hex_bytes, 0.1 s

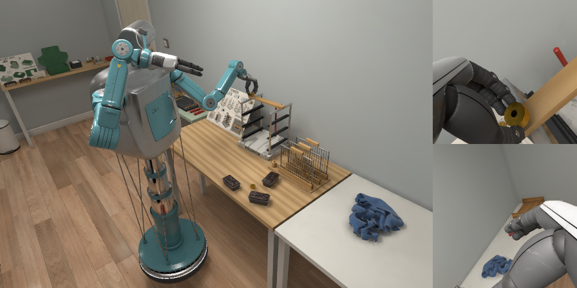R -122 322 1045, 64 49 59, 68 -1 -73, 96, tips 15 -12 123, 21 106 124, 4 106 125. L 165 744 1800, 1 100 -1, -79 0 -62, 26, tips 14 -27 124, 24 -69 125, 6 -66 124. Base. Camera 1871, -4 52 85, 100 8 0

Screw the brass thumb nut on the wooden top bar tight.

8008008008008008000008008008008008008008008008007F87FC7FF80480E55BBA880381B8028008008008007F480D800800800
